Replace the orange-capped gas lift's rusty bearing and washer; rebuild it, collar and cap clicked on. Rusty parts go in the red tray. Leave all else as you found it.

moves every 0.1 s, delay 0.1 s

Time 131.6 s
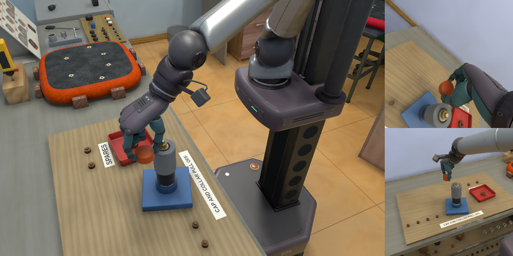C541 R475620373498600498413497451021t515521624i515569625m507545563r490543556l478542551e564535434

R523477533501498500500
R517493525
R510507516500499500500
R505512508
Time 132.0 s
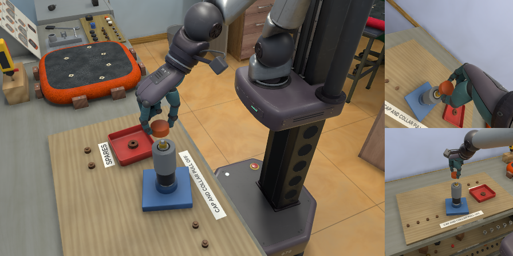C541 R480617380498600498414497450021t515521624i515569625m507545563r490543556l478542551e568531447

R502509503
hold
hold
hold
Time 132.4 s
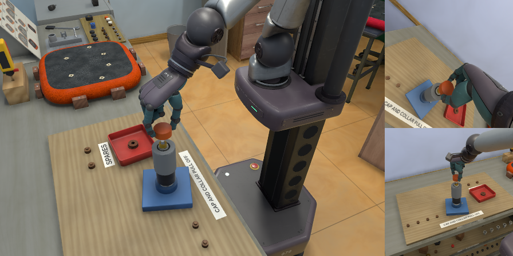C541 R481620381498600498414497449021t515521624i515569625m507545563r490543556l478542551e568531447

R499507501t503532490i505470489
R498515500t504540484i507463483
R498520500t504541484i507462483
R500520501i508461482
R500517501t505541484i507461482
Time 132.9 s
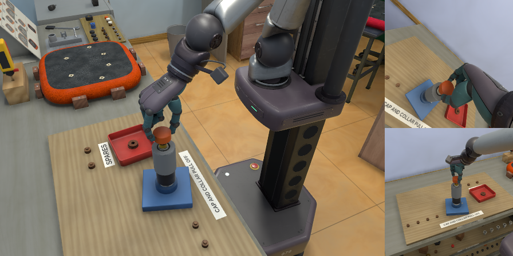C541 R480624380498600499414497449020t514521624i515569625m507545563r490543556l478542551e566532443

R501515502
R500513501
R501512501
R501513501
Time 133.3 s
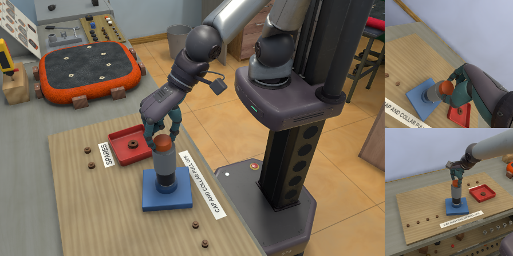C541 R480629380497600498414497449021t514521624i515569625m507545563r490543556l478542551e565532441

R501515501
R501515501
hold
hold
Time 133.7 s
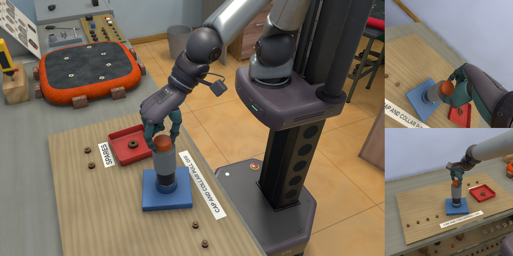C541 R480630380497600497414496449021t513520624i515568625m507545563r490543556l478542551e565532440

R501513502
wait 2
R501508502
R501504502e504501497
R501500502
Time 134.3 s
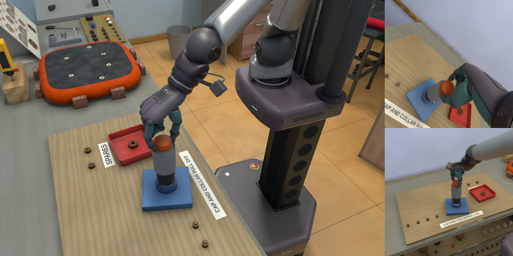C541 R480629380497600498414497449021t513520624i515568625m507545563r490543556l478542551e565532440

R501496502
hold
hold
R501497502
